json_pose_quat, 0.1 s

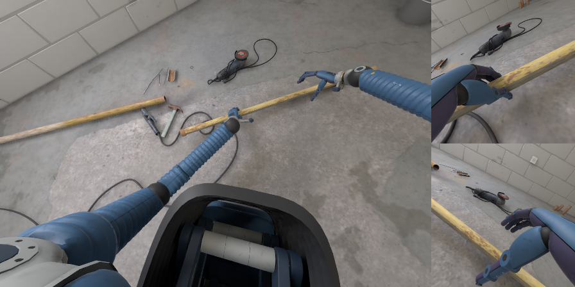R 944 -278 179, -9 40 -91, 76 61 19, 112, tips 15 -22 141, 23 105 142, 6 105 142, -10 106 137. L 770 66 59, 24 -32 -92, -88 -48 -6, 23, tips 20 -55 142, 23 -98 142, 6 -89 143, -11 -86 137. Camera 282 19 958, 31 18 -93, 21 -97 -12
{"right": {"position": [0.944, -0.278, 0.179], "rotation": [0.124, -0.407, -0.890, -0.166], "gripper": 0.112, "thumb": [0.015, -0.022, 0.141], "index": [0.023, 0.105, 0.142], "middle": [0.006, 0.105, 0.142], "ring": [-0.010, 0.106, 0.137]}, "left": {"position": [0.770, 0.066, 0.059], "rotation": [0.075, 0.838, -0.507, 0.187], "gripper": 0.023, "thumb": [0.020, -0.055, 0.142], "index": [0.023, -0.098, 0.142], "middle": [0.006, -0.089, 0.143], "ring": [-0.011, -0.086, 0.137]}}

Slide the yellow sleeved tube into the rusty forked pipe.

{"right": {"position": [0.943, -0.278, 0.177], "ring": [-0.011, 0.107, 0.137]}, "left": {"position": [0.771, 0.065, 0.113], "rotation": [0.056, 0.841, -0.509, 0.175], "gripper": 0.008, "thumb": [0.025, -0.093, 0.122], "index": [0.024, -0.076, 0.142], "middle": [0.006, -0.071, 0.140], "ring": [-0.011, -0.076, 0.135]}}
